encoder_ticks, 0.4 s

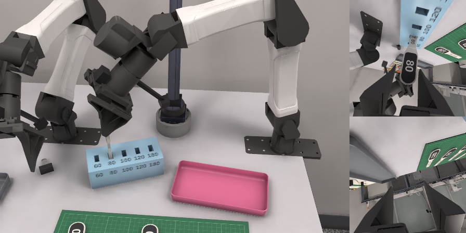R joints -18 -48 148 31 68 -10, 291 -317 113, 79 14 -60, -8 99 11, 75. L joints 74 10 93 33 93 3, 188 -138 161, 23 -66 -72, 94 34 0, 56. Camera 797 65 693, -77 -6 -63, -8 100 0
1838,1499,3730,2401,2819,1936,75,2894,2161,3110,2419,3102,2083,56

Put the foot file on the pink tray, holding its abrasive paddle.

1838,1499,3730,2401,2819,1936,75,2894,2162,3110,2418,3102,2081,48
